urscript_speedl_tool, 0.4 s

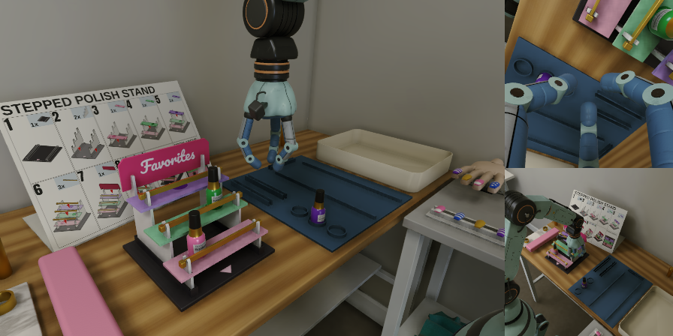R 33 225 552, 0 100 -1, -68 0 73, 27, tips 0 -22 147, 19 11 147, -18 10 146. Base. Camera 393, 0 40 92, 100 -1 0

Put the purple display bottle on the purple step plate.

speedl(in_tool([-0.159, -0.086, 0.084, 0.00, 0.00, 0.08]), a=5)
rq_move(206)
set_thumb([0.000, 0.000, 0.000])
set_index([0.000, 0.000, 0.000])
set_middle([0.000, 0.000, 0.000])
set_base([0.000, 0.000, 0.000])
